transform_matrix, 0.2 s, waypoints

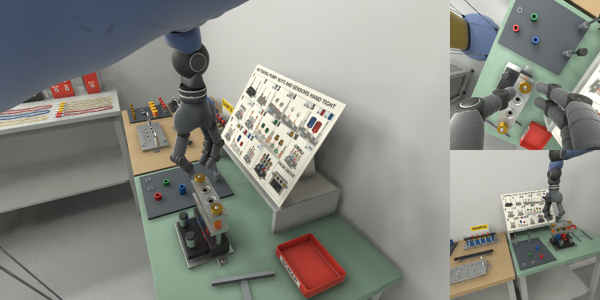R 607 -241 1050, 0 1 -100, 100 6 0, 32, tips 0 -28 177, 15 27 178, -15 26 178. Camera 284 -696 1435, 57 63 -53, 73 -68 -2
matrix: -0.059 0.998 -0.005 0.607 0.998 0.059 0.009 -0.241 0.009 -0.004 -1.000 1.050; gripper: 0.032; thumb: 0.000 -0.028 0.177; index: 0.015 0.027 0.178; middle: -0.015 0.026 0.178

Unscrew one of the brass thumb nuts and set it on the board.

matrix: -0.063 0.998 -0.005 0.607 0.998 0.063 0.011 -0.241 0.012 -0.005 -1.000 1.049
